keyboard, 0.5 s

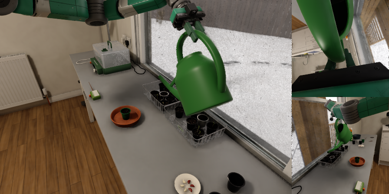R 177 169 629, 33 55 -77, 92 0 39, 26. Camera 1375, -2 54 84, 100 3 0

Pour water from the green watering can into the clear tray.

> a4 r2 w10 k2 l1 x26
